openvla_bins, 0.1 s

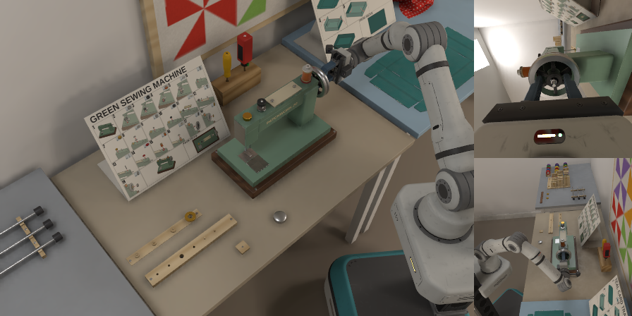R 268 -259 1587, -76 52 -40, 0 61 79, 44. Base. Camera 2079, 0 -61 -79

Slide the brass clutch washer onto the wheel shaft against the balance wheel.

135 124 131 128 128 128 108 128 128 128
